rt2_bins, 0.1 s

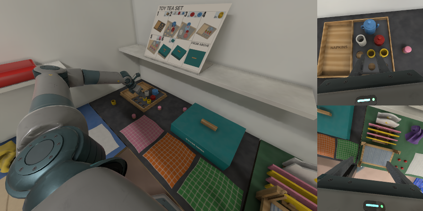R 410 -323 1147, 0 0 -100, 0 -100 0, 128. L 610 613 832, 50 0 -87, 1 -100 0, 42. Base. Head 38 42. Camera 120 52 1385, 58 46 -67, 62 -79 0

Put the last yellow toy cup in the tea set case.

0 128 128 128 128 128 128 0 121 135 128 128 128 141 165 128 128 128 128 128
